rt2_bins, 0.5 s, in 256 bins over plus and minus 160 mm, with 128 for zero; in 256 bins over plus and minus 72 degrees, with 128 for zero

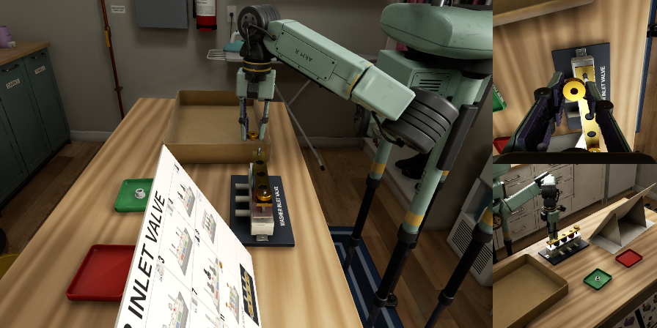R 592 136 1046, 0 0 -100, -99 14 0, 27. Base. Camera 638 844 1383, -4 -85 -52, -100 2 4

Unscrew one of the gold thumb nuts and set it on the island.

0 166 122 99 128 128 24 208 128 128 128
